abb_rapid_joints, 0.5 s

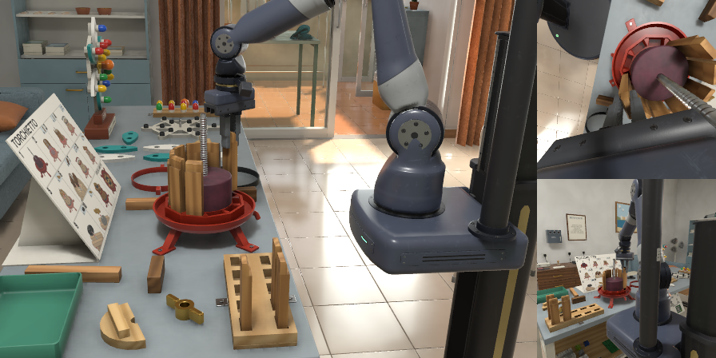R joints 21 25 94 0 61 32, 437 -146 204, -1 0 -100, 81 59 0, 15. Torso joints 517. Base. Camera 516 1128 587, -12 -93 -35, -99 12 2
MoveAbsJ [21.2,24.7,94.1,0.0,61.5,32.4], vmax, fine, tool0;
g_MoveTo 15.2;
Set_torso [517.0];
Set_base [0.0,0.0,0.0];

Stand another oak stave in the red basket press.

MoveAbsJ [20.7,26.0,94.7,0.0,59.6,32.9], vmax, fine, tool0;
g_MoveTo 0.2;
Set_base [0.1,0.0,0.0];
